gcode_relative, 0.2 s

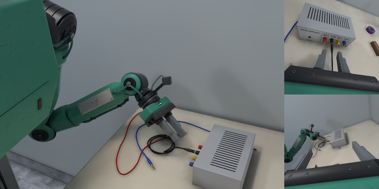R 564 -97 230, -7 98 -17, 97 3 -23, 110. L 411 302 74, 76 -29 -58, -23 -96 18, 29. Camera 597 -361 631, -35 78 -51, 93 37 -6

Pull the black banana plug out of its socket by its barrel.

T1 G91 G1 X0.0 Y0.1 Z0.0
T2 G91 G1 X2.4 Y-1.6 Z-1.8 A0.1 B0.6 C0.8 S28.6
